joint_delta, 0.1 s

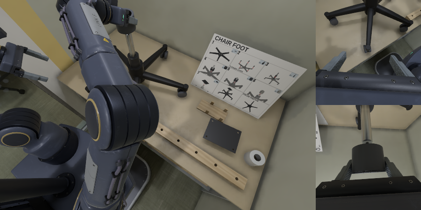R joints -25 40 36 72 -76 61 -121, 579 107 415, 77 16 -62, -21 98 -1, 73. L joints -26 -42 -40 123 -17 63 -51, 276 336 285, 49 -37 -79, -60 -80 0, 110. Torso joints 510. Base. Camera 221 -301 743, 36 27 -89, 57 -82 -2

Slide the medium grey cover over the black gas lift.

R504501495514494489513490 B500500500
